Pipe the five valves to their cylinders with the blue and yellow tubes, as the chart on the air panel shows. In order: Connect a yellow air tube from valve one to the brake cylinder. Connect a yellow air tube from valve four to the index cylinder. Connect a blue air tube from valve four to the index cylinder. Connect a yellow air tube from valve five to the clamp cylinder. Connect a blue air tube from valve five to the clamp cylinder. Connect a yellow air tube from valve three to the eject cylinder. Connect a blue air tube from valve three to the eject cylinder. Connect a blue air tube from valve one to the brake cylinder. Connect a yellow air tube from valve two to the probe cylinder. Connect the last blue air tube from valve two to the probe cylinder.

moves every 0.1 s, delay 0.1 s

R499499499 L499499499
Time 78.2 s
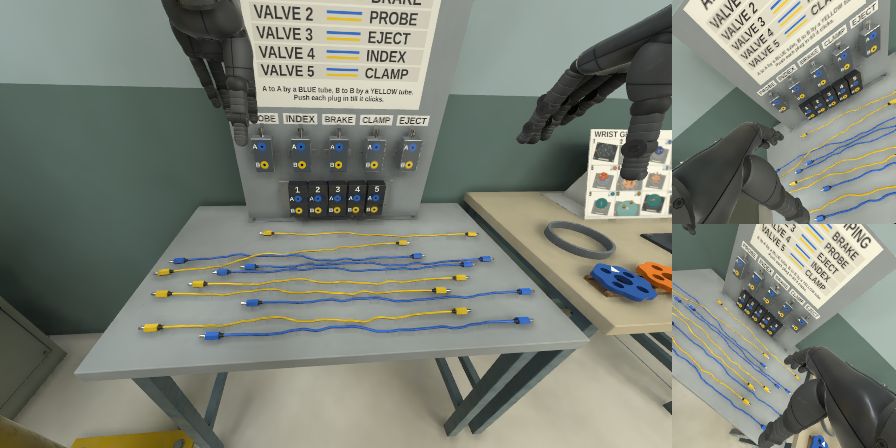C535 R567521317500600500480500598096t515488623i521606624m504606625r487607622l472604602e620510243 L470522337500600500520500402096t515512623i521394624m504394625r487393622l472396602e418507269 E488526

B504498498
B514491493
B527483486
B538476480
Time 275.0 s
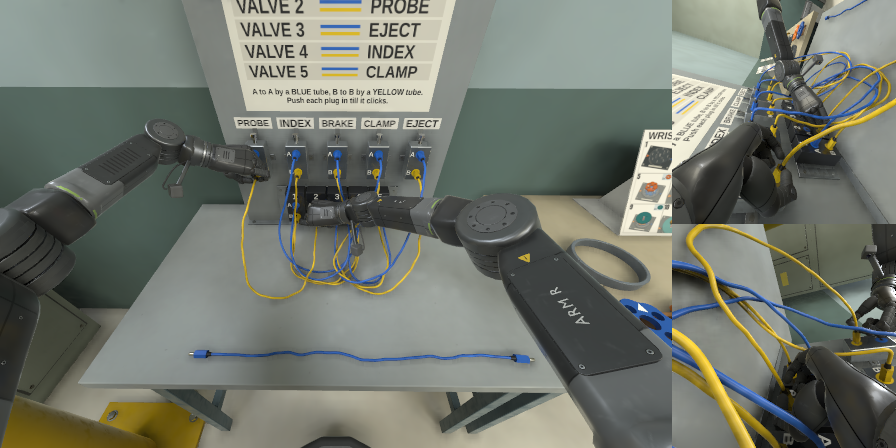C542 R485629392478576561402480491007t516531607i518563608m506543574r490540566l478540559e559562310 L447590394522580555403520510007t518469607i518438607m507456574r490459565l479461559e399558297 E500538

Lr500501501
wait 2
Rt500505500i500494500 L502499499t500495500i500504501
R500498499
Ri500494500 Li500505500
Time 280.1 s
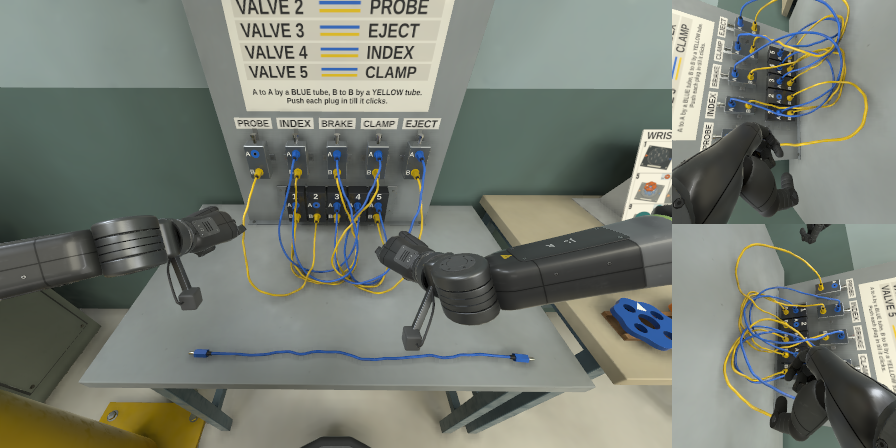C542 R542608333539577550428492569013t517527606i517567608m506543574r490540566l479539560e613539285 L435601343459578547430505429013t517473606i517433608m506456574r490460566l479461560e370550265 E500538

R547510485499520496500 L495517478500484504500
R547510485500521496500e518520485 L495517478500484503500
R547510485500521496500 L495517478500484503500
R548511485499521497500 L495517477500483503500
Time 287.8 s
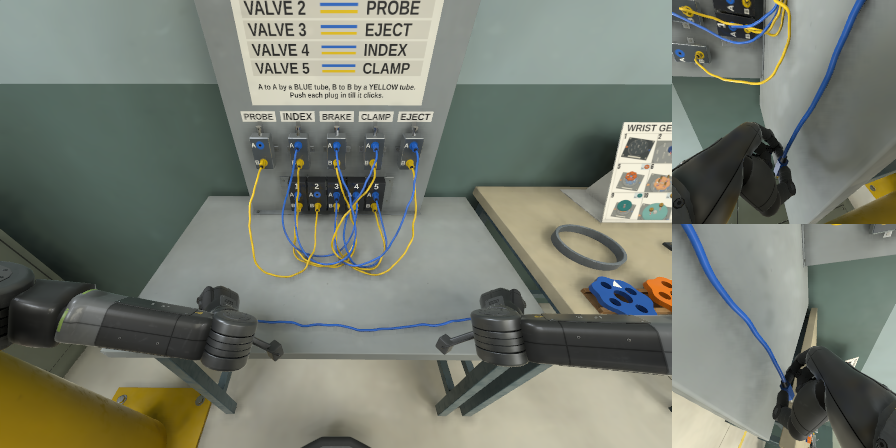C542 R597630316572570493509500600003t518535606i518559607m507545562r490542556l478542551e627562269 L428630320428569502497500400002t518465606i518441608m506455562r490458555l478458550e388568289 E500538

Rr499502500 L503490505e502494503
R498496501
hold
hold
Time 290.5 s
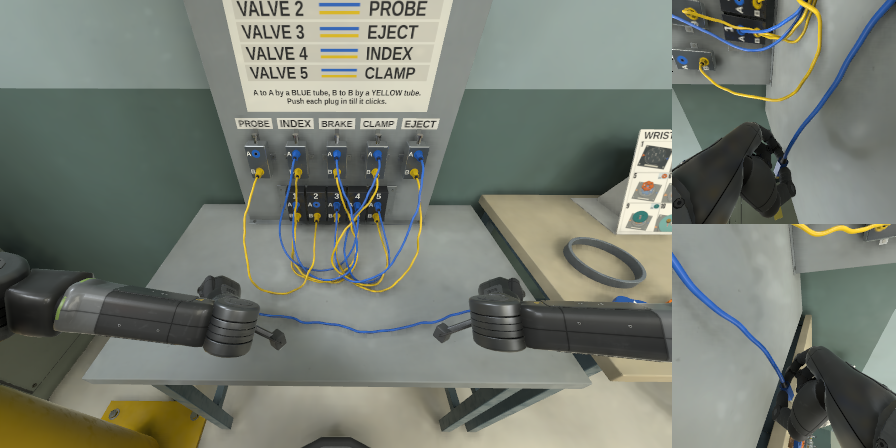C542 R596628318572569493509500600003t518534606i519559607m507545562r490543556l478542550e626561270 L429628321428569502497500400003t518466605i518441607m506454562r490457555l478457550e389567290 E500538

R495493504500497501500 L500494502500503499500
R490487508500493501500 L500487505500507499500
R484479513500489502500 L500479509501511498500
R480475516500486502500 L500476510500514497500
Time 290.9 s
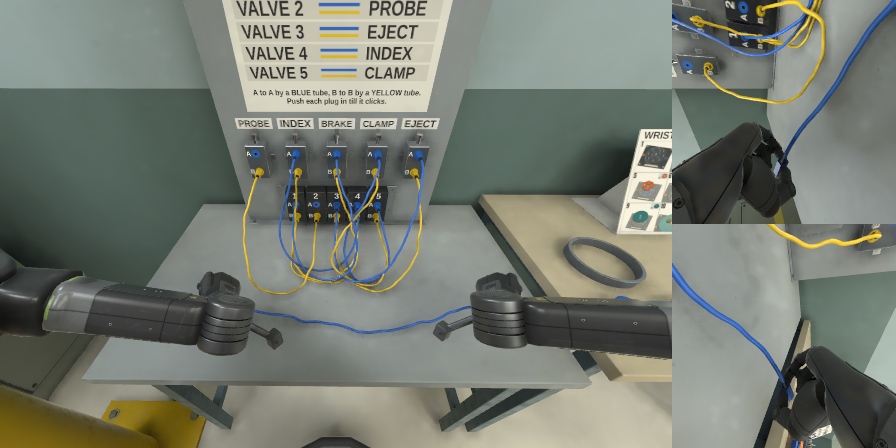C542 R592623321571571500499501600003t518534606i519559607m507545562r490543556l478542550e626559269 L429623323430571510487501401003t518466605i518441607m506454562r490457555l478457550e386564287 E500538

R475469521501483503500 L500473512500516497500
R471467523501481504500 L500471513500517497500t500491495i502510494m500501501
R466468522501480504500t500509495i502490495m500500501e498485503 L500470514501517497500t500488494i502512493r500499501
R462471521501480504500t500511494i502488493e495483508 L500470514501517496500t500486493i503514492
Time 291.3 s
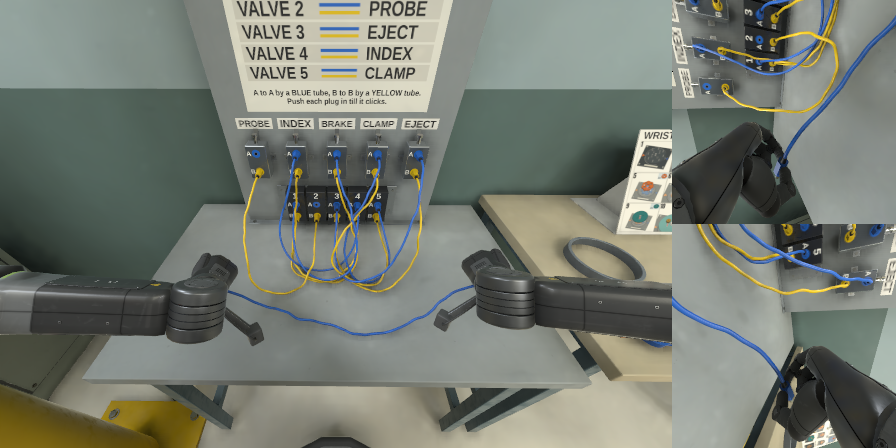C542 R582613330566573516477499597003t518534606i519559607m507545562r490543556l478542550e626554270 L430614329435573523468501405003t518466605i518441607m506455562r490457555l478457550e378557279 E500538

R458477518500480504500t500514493i502486492 L501470513501516496500t501484491i503516490e483484473
R455482516500480504500t501516491i503484490 L501471513500516497500t502482490i504517489e483486473
R451486513500479504500t501518490i503483489 L501470514500517497500t502480488i504519487e486488473
R451491510501480504500t501515491i502485490 L501471514500517497500e486491473
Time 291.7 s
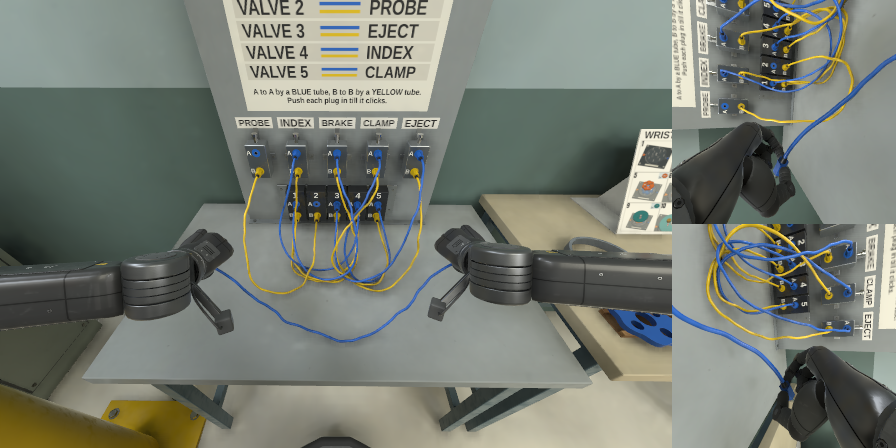C542 R562605338554577535449497586003t518535605i519559607m507545563r490543556l478542550e622549275 L431601335447576538445503416002t518465605i518441607m506455563r490457556l478457550e372551268 E500538

R450493509501480505500t502517490i504483489 L501471515501517496500t502479488i504521486
R449493509501480505500t501515491i502485490 L502471516501517496500
R449494509500479504500t502517491i502483489 L503472517500517496500
R449494509500479504500t502519489i503481487 L504473518500517497500
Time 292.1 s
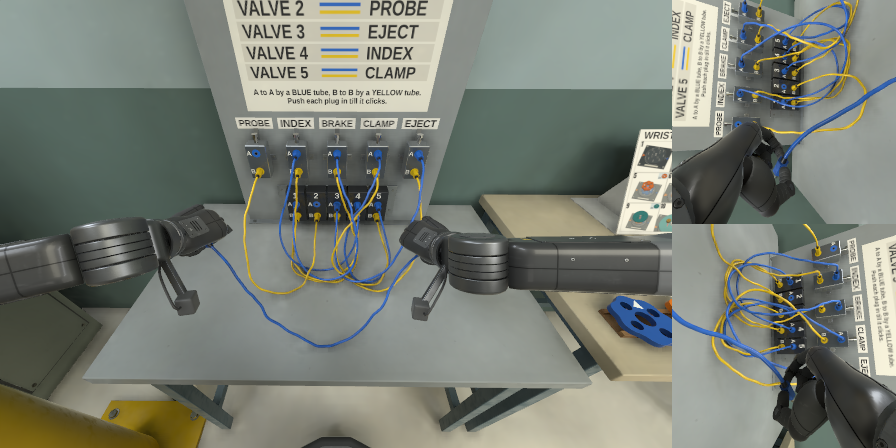C542 R544603342541579546430494572002t518535605i520559607m507545563r490543556l478542550e616548283 L432592341458577548430506429002t517465605i519441608m506455563r490457556l478457550e369549261 E500538

R450494509500480504500i503481487 L505474519500517497500
R450494508501480505500e482497517 L506476520501517497500
R450494508501480505500e480494517 L507476521501517496500
R451493509501479505500 L508479522500517497500
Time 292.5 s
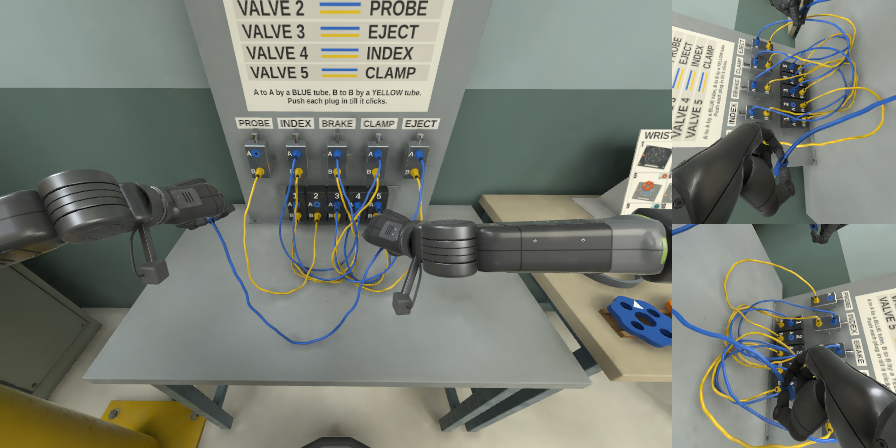C542 R524601346523580556414490550002t518535605i518559607m507545563r490543556l478542550e609547290 L435583350474579556416510447001t517465605i519441608m506455563r490457556l478457550e369547260 E500538

R451494509500480504500 L509480524500517497500
R450494509500479504500 L511483525501517497500
R450495510500480504500 L511485526501517496500
R452496513501480505500e470494517 L510488527501517497500
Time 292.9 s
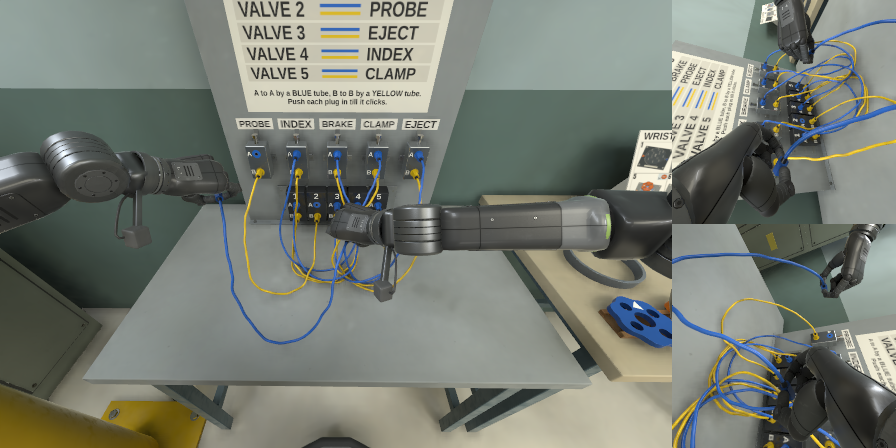C542 R503599350503581559404485525002t518535605i518559607m507545563r490543556l478542550e599546297 L439576360490579560407514467001t517465605i519441608m506455563r490457556l478457550e371544265 E500538

R457501520501480505500 L509490529501517497500
R463507527500480504500 L509494529501517497500
R474513534500485503500 L508496528500516497500
R485516538501491503500 L507500525500515497500
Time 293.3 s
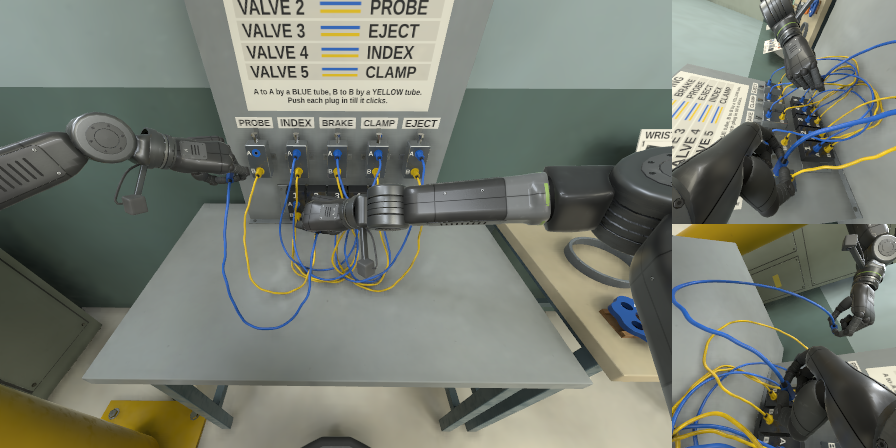C542 R486603361483581557402480499002t518535605i518559607m507545563r490543556l478542550e585538303 L443573372509579560402518491001t517465605i519441608m506455563r490457556l478457550e377547275 E500538

R494519543e438467507 L507502525501514497500e520509528
R498520547e435480507 L507504527501512498500
R499521546e447505509 L506504530501509499500
R500522542e462525511 L506504531
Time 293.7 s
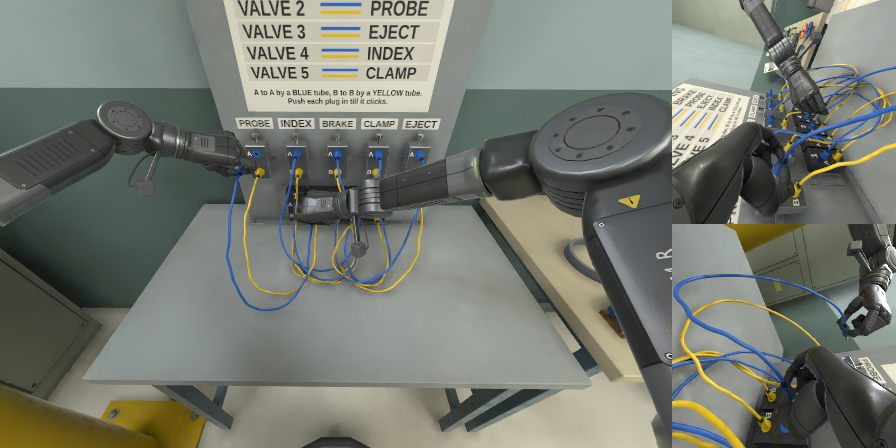C542 R485610377481580557402479497002t518535605i518559607m507545563r490543556l478542550e562532306 L446575382520578559402521505001t517465605i519441608m506455563r490457556l478457550e386550286 E500538

R501520537500500500500e471532509 L506504530
R500514532e476531507 L505501526t503481489i504520486r500500499
R500510525t502517490i504482488e482529505 L502499520t502485492i503516489m500499499
R501508519t502513493i503486491m500500499r500500499e487527504 L500499515t501490495i502512493r500499498l500500499
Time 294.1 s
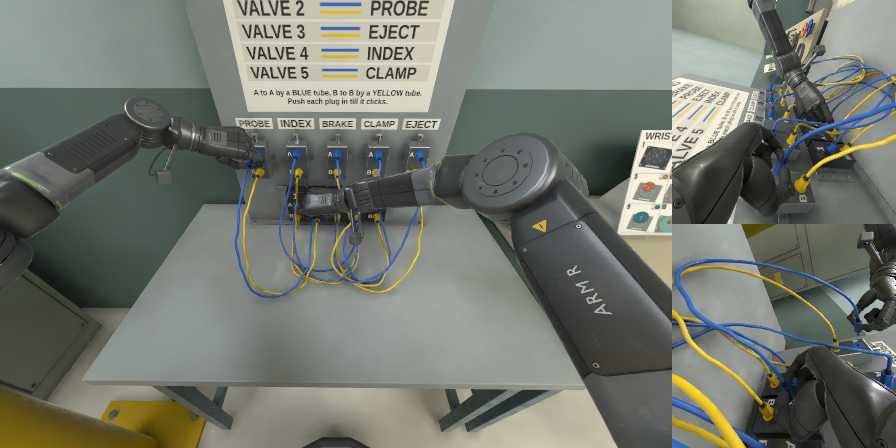C542 R484617390481580557402479497002t518535605i518559607m507545563r490543556l478542550e553543309 L447577393520578559402521506002t518465606i518441608m506455562r490457556l478457550e396551294 E500538

R501504513t501508496i502490494r500501499e491520502 L500498510t501491496i502511494r500500499
R501501506t501507497i502491495 Ll501500500
Rt500507497 Lm500501501r500500501
Rm500500501
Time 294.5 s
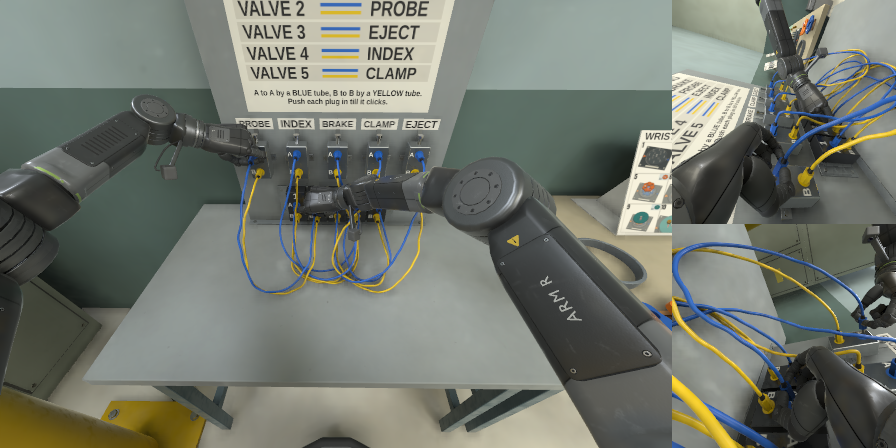C542 R484619394481580557402479497003t518534606i519559607m507545562r490544555l478542550e551548309 L447577396520578559402521506003t517466606i518441608m506455562r490456555l478457550e399551297 E500538

L501498499
R502499499r500499501
hold
hold
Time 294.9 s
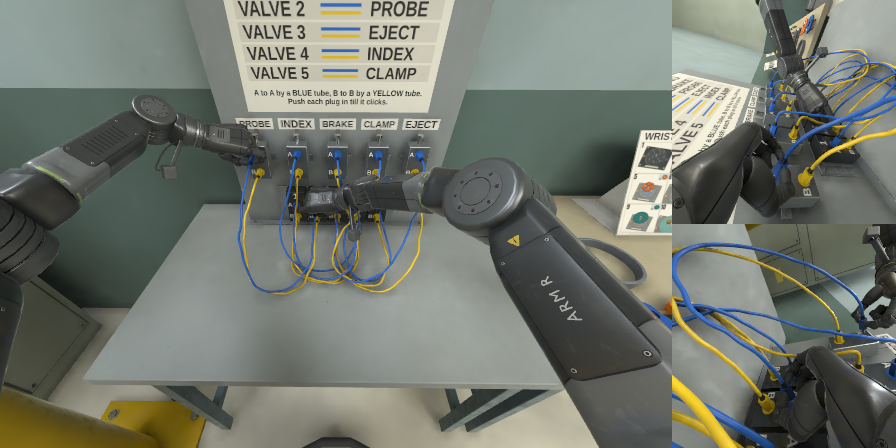C542 R485619394481580557402479497003t518534606i519559607m507545563r490543556l478542550e551548309 L447577396520578559402521506002t517466606i518441608m506455563r490456556l478457550e399551297 E500538

hold
L502498498
R502499498 L502497498
hold
R502498498
hold
